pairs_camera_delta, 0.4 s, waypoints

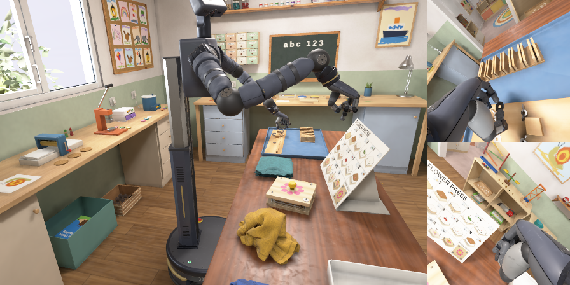R 451 -89 938, 5 94 33, 99 -1 -10, 0, tips 21 44 80, 17 48 125, 6 43 74, -10 40 66, -22 39 60. L 488 -95 1896, 4 94 34, -99 9 -11, 7, tips 18 -31 106, 18 -62 108, 7 -44 67, -10 -41 59, -22 -40 54. Base. Camera 629, -5 -94 -34

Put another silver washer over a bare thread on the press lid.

R: position x=+0 y=+0 z=+0 thumb thumb_x=+0 thumb_y=+0 thumb_z=+0 index index_x=+0 index_y=+0 index_z=+0 middle middle_x=+0 middle_y=+0 middle_z=+0 ring ring_x=+0 ring_y=-1 ring_z=+1 little little_x=+0 little_y=+0 little_z=+0 | L: position x=-7 y=+29 z=-157 rotation rx=+0.6 ry=+13.0 rz=+4.7 grip=-2 thumb thumb_x=-1 thumb_y=-1 thumb_z=-1 index index_x=+0 index_y=+3 index_z=-2 middle middle_x=+0 middle_y=+0 middle_z=+0 ring ring_x=+0 ring_y=+0 ring_z=+0 little little_x=+0 little_y=+0 little_z=+0 | base forward=+0 left=+0 turn_left=+0.0
